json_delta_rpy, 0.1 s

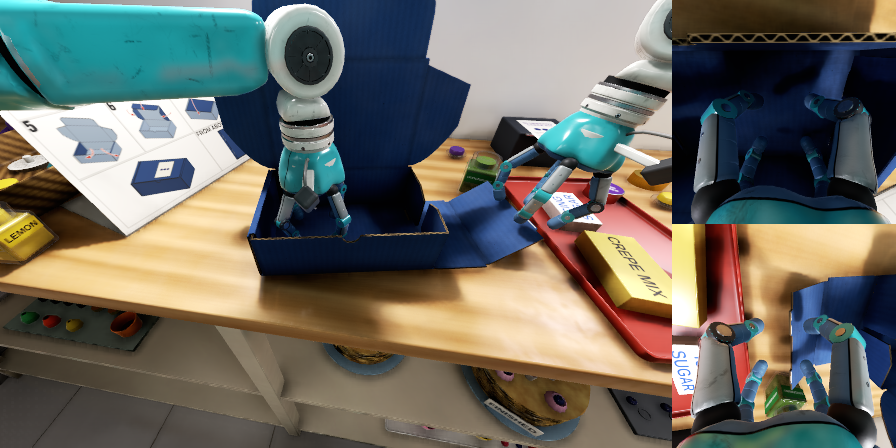R 445 -279 55, -2 21 -98, 69 71 14, 61, tips 0 -37 123, 36 0 124, 0 37 123, -38 0 124. L 439 30 27, 0 -2 -100, -74 67 -1, 63, tips 0 38 123, 38 0 123, 0 -38 123, -38 0 123. Base. Head 0 41. Camera 160 0 271, 75 0 -66, 0 -100 0

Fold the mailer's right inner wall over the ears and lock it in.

{"right": {"position": {"x": -1.0, "y": 0.3, "z": 0.8}}, "left": {"position": {"x": -0.7, "y": -0.1, "z": 0.0}}}
